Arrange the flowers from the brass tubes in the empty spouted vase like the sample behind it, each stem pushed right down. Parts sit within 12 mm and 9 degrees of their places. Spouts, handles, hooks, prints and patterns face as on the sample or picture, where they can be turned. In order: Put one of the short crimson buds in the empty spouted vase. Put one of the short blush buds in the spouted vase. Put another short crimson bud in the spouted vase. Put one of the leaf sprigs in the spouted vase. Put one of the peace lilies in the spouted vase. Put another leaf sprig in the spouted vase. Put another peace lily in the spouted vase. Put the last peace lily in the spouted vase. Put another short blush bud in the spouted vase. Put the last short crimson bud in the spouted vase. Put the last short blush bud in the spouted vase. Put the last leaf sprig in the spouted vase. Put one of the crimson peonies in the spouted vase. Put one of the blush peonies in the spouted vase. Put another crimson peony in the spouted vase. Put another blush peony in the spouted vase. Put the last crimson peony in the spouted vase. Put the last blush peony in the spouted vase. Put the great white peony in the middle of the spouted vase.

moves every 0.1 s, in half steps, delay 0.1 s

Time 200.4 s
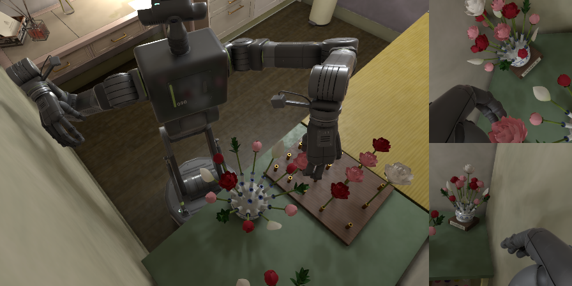C556 R390669378551586491526475407096t515488623i521606624m504606625r487607622l472604602e351705432 L552656335505597524498476597046t515483624i523422625m506422625r489457556l478458551e587634410

L409552459505514503500
L411556460504510502500
L416562462503508504500
L420566467503506504500
L438566476
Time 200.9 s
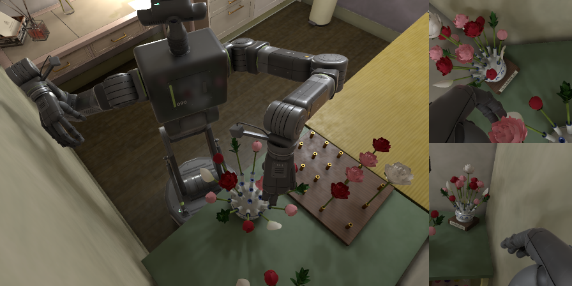C556 R390669377551586491526475407096t515488623i521606624m504606625r487607622l472604602e351705432 L528670325505596529509471595046t515483624i523422625m506422625r489457556l478458551e577637395

L462558487500502500500
L483540498e498512495
L497518501
hold
hold
